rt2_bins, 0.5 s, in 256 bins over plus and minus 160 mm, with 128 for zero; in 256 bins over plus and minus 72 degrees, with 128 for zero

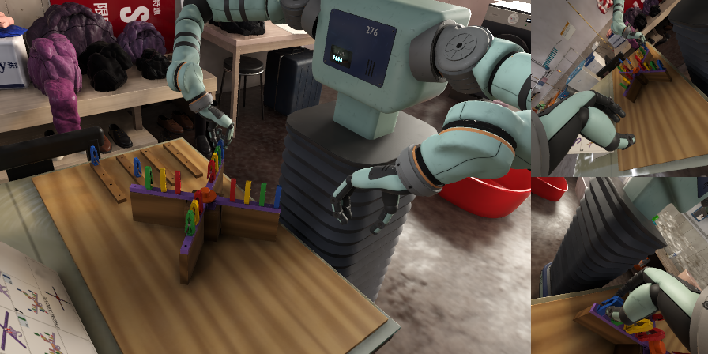R 296 -208 164, 0 0 -100, -59 81 0, 6, tips 13 25 104, 13 50 106, 6 37 53. L 416 336 341, 0 -1 -100, -34 94 -1, 31, tips 12 -18 104, 18 -61 105, 4 -62 105. Base. Camera 831 577 703, -56 -62 -55, -78 62 9

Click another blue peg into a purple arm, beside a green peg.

0 128 128 128 128 128 130 255 128 128 128 128 128 128 128 128 128 128 128 128 128 128 128 157 128 128 128 128 128 128 128 128 128 128 128 128
